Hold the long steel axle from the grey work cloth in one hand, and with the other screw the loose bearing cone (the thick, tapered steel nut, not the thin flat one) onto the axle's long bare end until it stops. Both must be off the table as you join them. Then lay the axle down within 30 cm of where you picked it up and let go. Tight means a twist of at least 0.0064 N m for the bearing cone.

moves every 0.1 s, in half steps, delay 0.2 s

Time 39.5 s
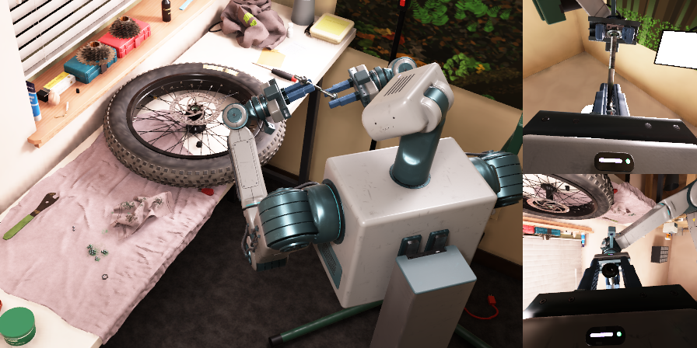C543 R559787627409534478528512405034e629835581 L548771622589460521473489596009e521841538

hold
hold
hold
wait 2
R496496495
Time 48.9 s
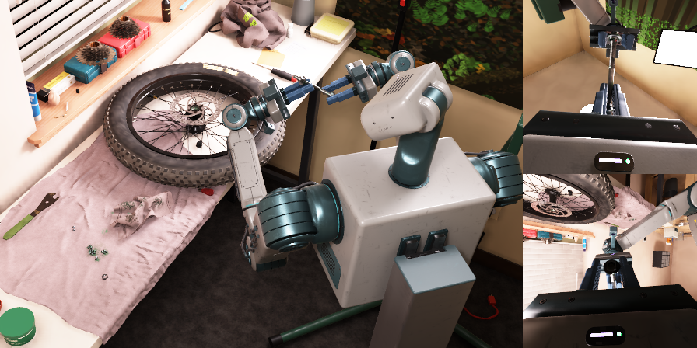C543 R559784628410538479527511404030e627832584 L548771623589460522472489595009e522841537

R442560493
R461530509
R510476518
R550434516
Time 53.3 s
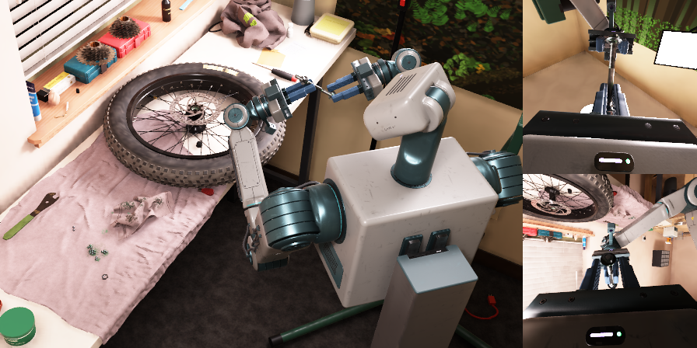C543 R561783626410538479527511404031e627832584 L549771622589460521473489596009e522841537

R507476518
R547434516
R557434500
R539462484
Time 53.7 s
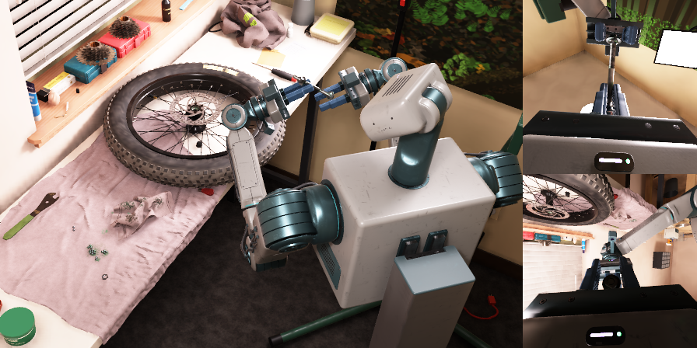C543 R553789627410538479527511404030e621834579 L547771622589460521473489596009e522841538

R491518474
R450560477
R442560493
R461532509
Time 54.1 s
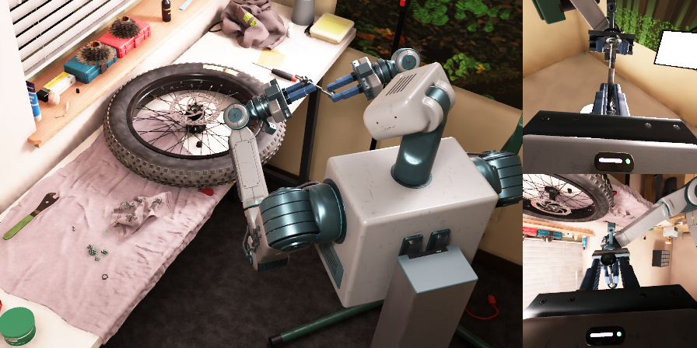C543 R560782626410538479527511404030e626832584 L549771622589460521473489596009e522841537

R510476518
R550434516
R557434500
R539462484
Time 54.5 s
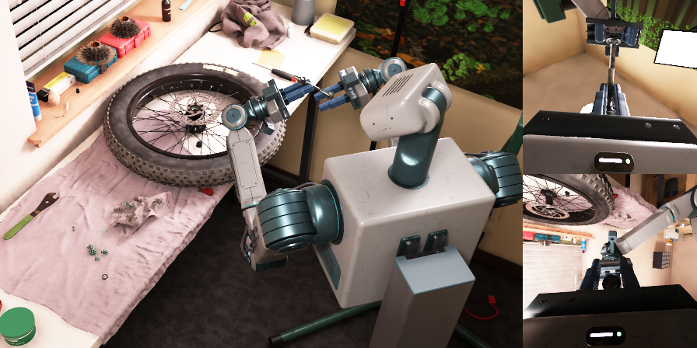C543 R553789626410538479527511404030e621834579 L547771622589460521473489596009e522841538

R490518475
R450558477
R442560493
R461532509
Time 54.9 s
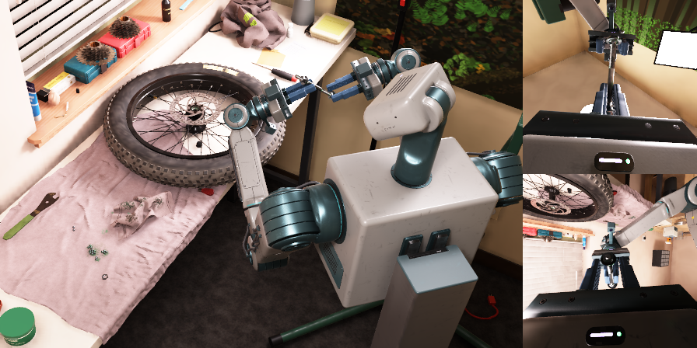C543 R560782626410538479527511404030e626832584 L549771622589460521473489596009e522841537

R510478518
R550434516
R557434500
R539462484
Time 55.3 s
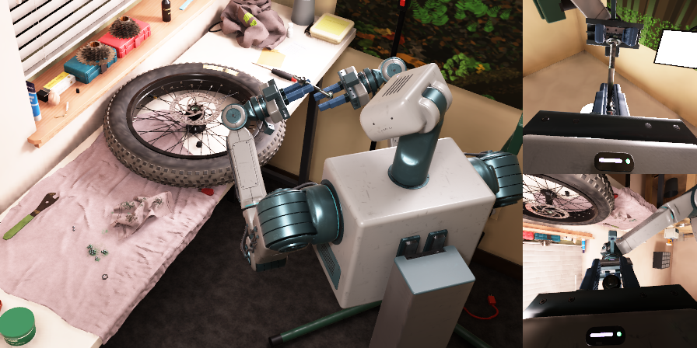C543 R553789626410538479527511404030e621834579 L547771622589460521473489596009e522841538

R491518474
R451558478
R442560493
R461532509
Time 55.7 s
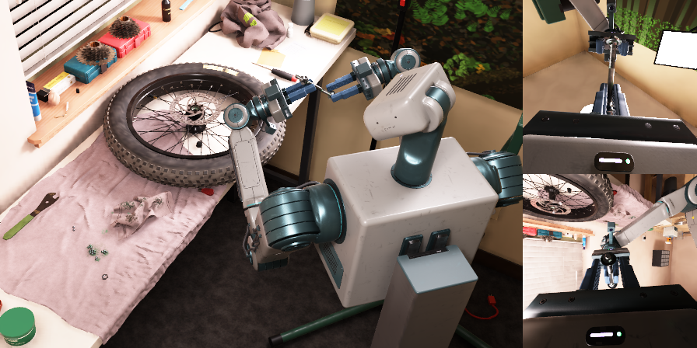C543 R560782626410538479527511404031e626832584 L549771622589460521473489596009e522841537

R508478516
R548436517
R551438505
R533464493
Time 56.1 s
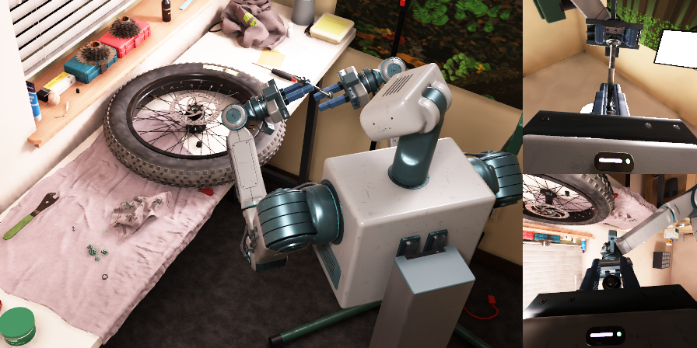C543 R553789626410538479527511404030e620834579 L547771622589460521473489596009e522841538

R511488488
hold
hold
hold
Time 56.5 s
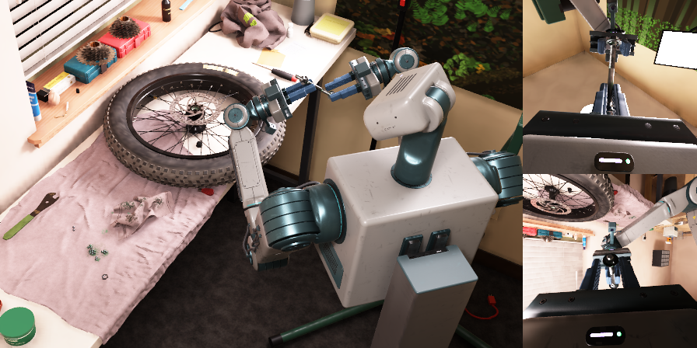C543 R560782627410538479527511404030e626831584 L549771622589460521473489596009e522841537

hold
hold
hold
hold
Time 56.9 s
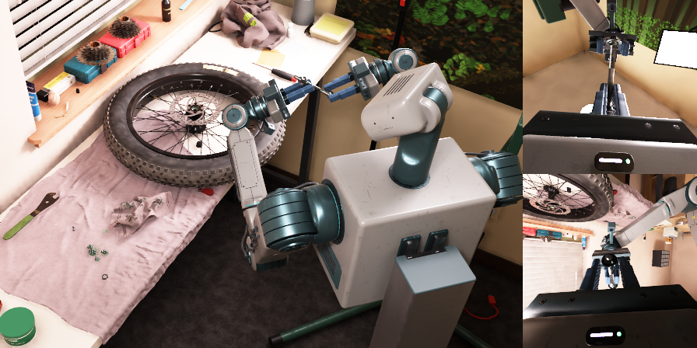C543 R559782627410538479527511404030e626831584 L548771622589460521473489596009e522841537

R504492492500500503500
R504494486
R480526482
R453558484
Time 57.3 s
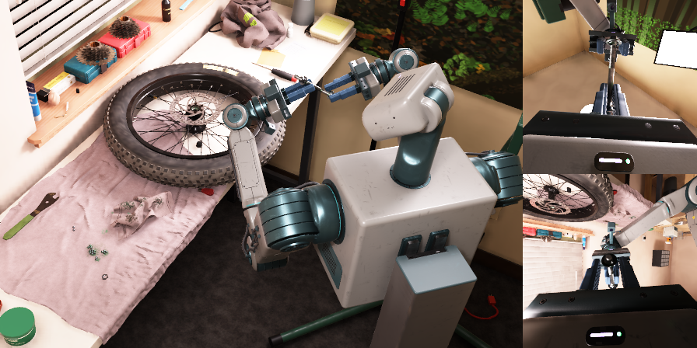C543 R559782626410538479527511404030e626831584 L548771622589460521473489596009e522841537

R447558495
R462532511
R506476516
R545434517
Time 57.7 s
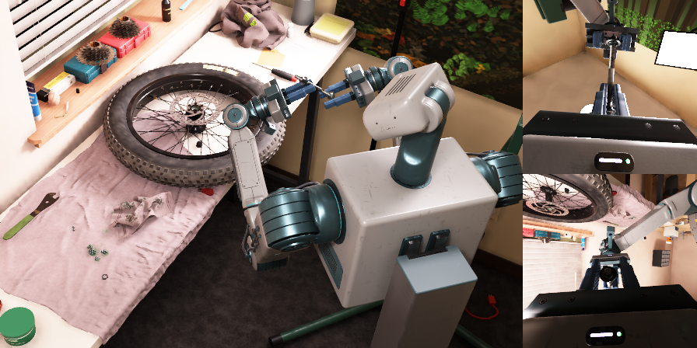C543 R555788625409537479527511404031e621835579 L548771622589460521473490596009e522841538

R557434500
R539462484
R492518475
R453558477
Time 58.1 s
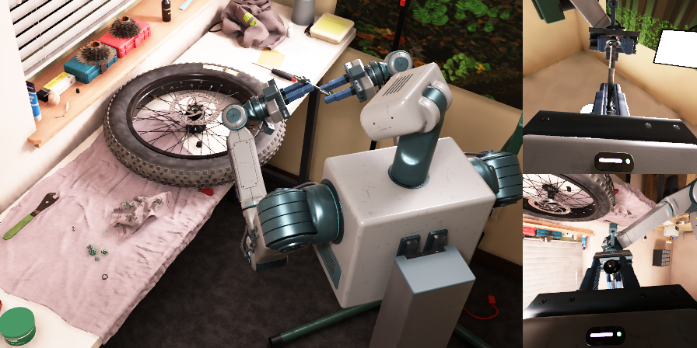C543 R557783627410537479527511404030e625832584 L548771622589460521472489595009e522841537

R442560493
R461532509
R507476518
R548434517
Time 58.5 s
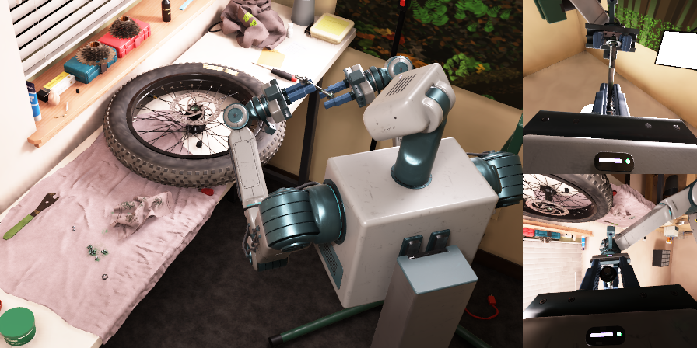C543 R554788625409536479527511404030e621835579 L548771622589460521473489596009e522841538

R557434500
R540462483
R491518474
R450558477
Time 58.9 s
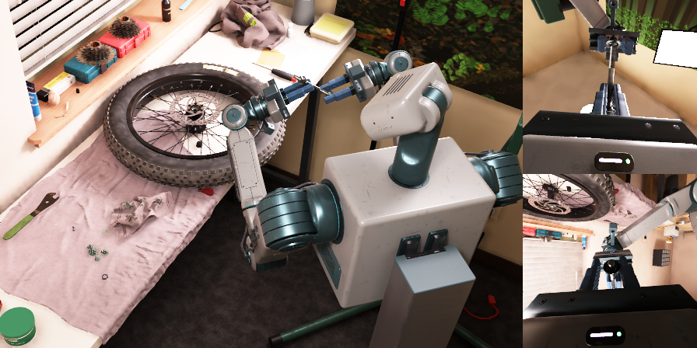C543 R557782627409537479527511404030e624831584 L548771623589460521472489595009e522841537

R441560494
R461532509
R510478518
R550434516
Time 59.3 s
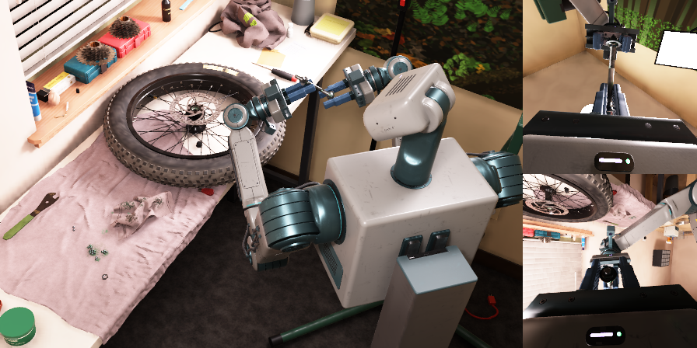C543 R554787625409536479527511404030e621835579 L548771622589460521473489596009e522841538

R560432500
R539462484
R491518474
R450560477
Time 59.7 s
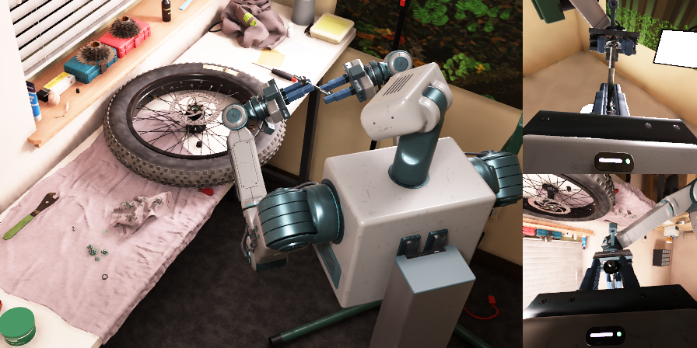C543 R557782627409537479527511404030e624831584 L548771623589460521472489595009e522841537

R442560493
R461532509
R508476519
R550434516
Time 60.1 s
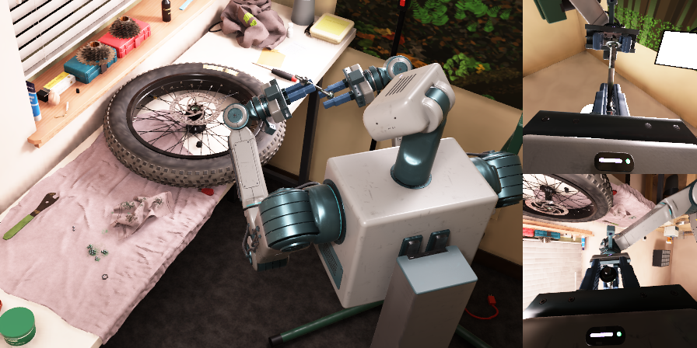C543 R554787625409536479527511404030e621835579 L548771622589460521473490596009e522841538

R557432500
R539462484
R491518474
R450560477
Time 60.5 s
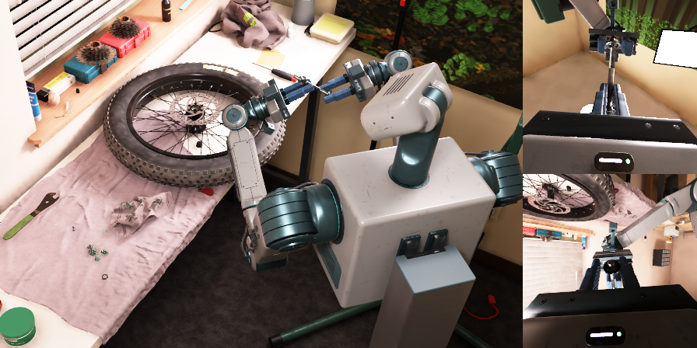C543 R557782627409537479527511404031e624831584 L548771623589460521472489595009e522841537

R442560493
R461532509
R510476518
R550434516
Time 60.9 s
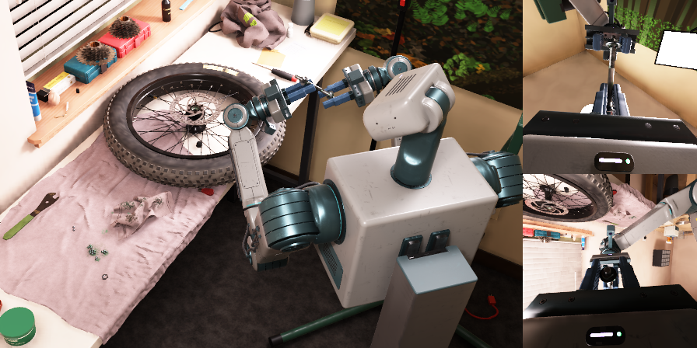C543 R554787625409536479527511404030e620835579 L548771622589460521473489596009e522841538

R558434501
R539462484
R491518474
R451558475
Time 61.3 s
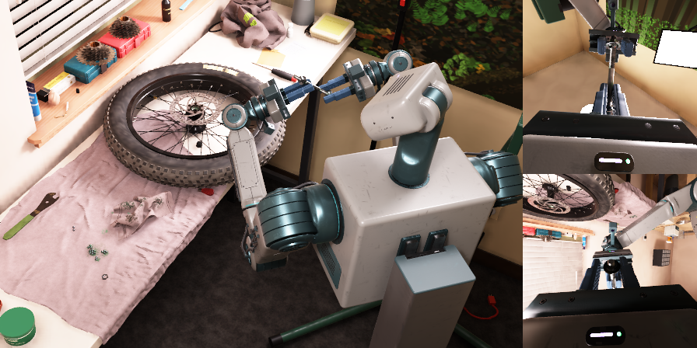C543 R557782627409537479527511404030e624831584 L548771623589460521472489595009e522841537

R447556489
R466528500
R489506506
hold
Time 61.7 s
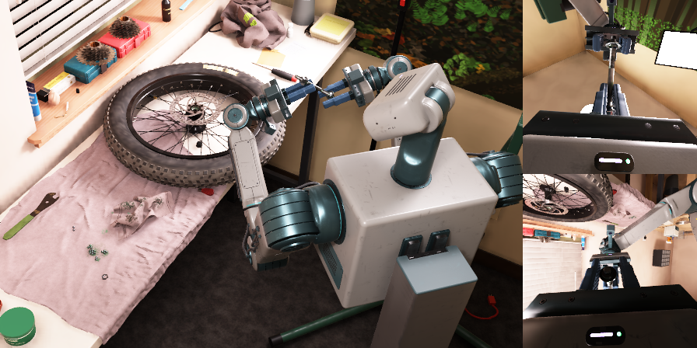C543 R554787624409536479527511404031e620834579 L548771622589460520473490596009e522841538

R506496501
hold
hold
hold
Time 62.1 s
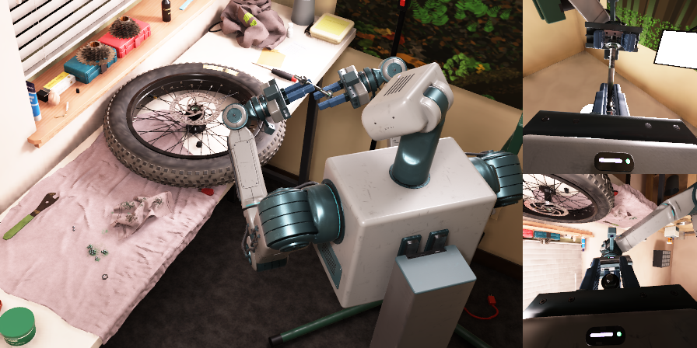C543 R552788626409537479527511404030e619834578 L548771622589460521473489596009e522841537

hold
hold
R497504503
R498502507499498498500
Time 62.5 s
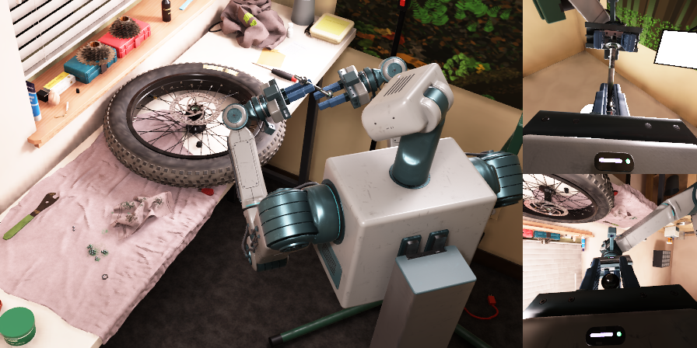C543 R552788625409537479527511404030e619834578 L548771622589460521473489596009e522841537

R522470511
R547436510
R553434498500500500500
R536462484
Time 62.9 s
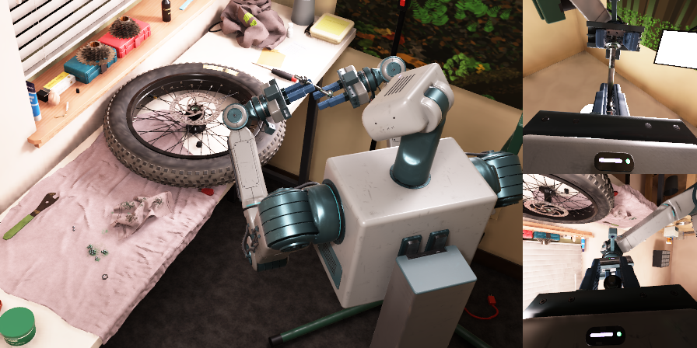C543 R552788626410537478528510404031e619834579 L548771622589460521472489595009e522841537

R492518475
R454558476
R444560492
R461532509
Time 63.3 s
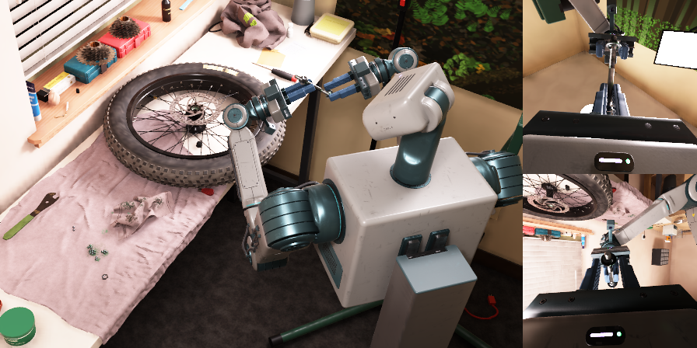C543 R558781626410537478528510404030e624831584 L548771622589460521473489596009e522841537

R507478518
R548434517
R558434501
R541462484
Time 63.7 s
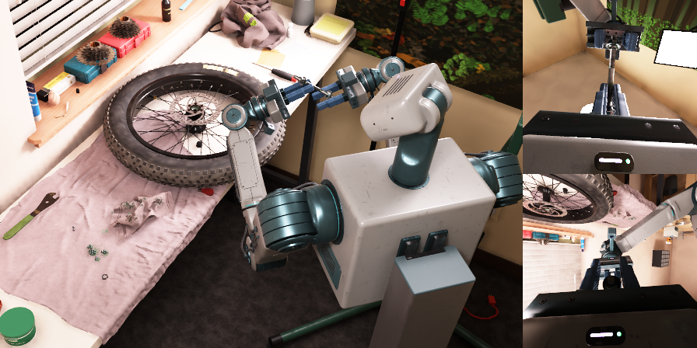C543 R551788626410537478528510404030e619834579 L547771622589460521473489596009e522841538

R492518475
R451558475
R441560491
R461532509
